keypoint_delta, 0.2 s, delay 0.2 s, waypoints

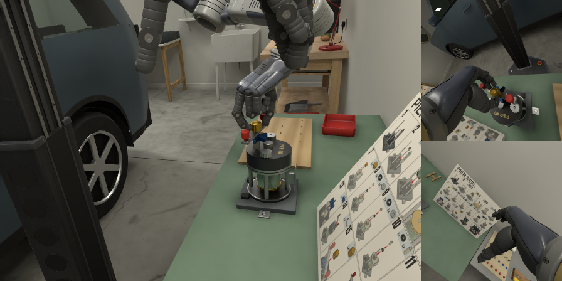R 1 41 256, 0 100 0, 100 0 -8, 96, tips 15 -12 123, 21 106 124, 4 106 125, -13 107 122, -28 104 102. L 78 250 625, 0 100 0, 96 0 29, 28, tips 15 -26 124, 24 -68 125, 6 -68 125, -10 -41 66, -21 -39 59. Base. Camera 1288, -3 42 91, 100 8 0

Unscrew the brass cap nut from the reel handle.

R499499502501500500501500500 L499500501497501499505501501t500500500i500500500m500501500r500500500l500500500 B500500500
